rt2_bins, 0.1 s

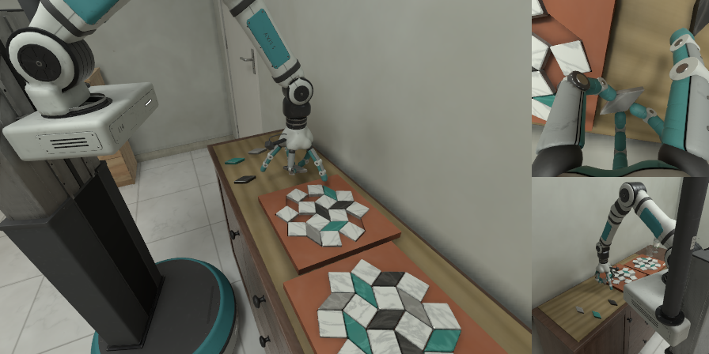R 584 83 868, -2 0 -100, 36 93 -1, 29, tips 0 -23 133, 98 -32 140, 13 18 133, -13 18 133, -97 -32 141. Base. Camera 486 -600 1315, 0 82 -57, 100 -5 -6

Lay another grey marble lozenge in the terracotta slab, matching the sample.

0 139 110 128 127 129 111 232 128 128 128 128 128 128 128 128 128 128 128 128 128 128 128 128 128 128
